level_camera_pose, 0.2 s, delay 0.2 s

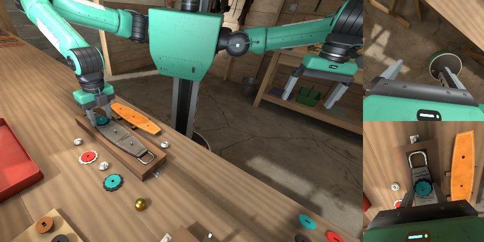R -258 376 478, 0 100 1, 62 -1 79, 49. L 397 214 434, 0 100 0, -96 0 27, 110. Base. Camera 430, 5 60 80, 100 -8 0
R436594370500600501562499579049 L599554358500600500404500527110 B500500500

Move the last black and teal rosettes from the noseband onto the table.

R435588369500600501562499579044
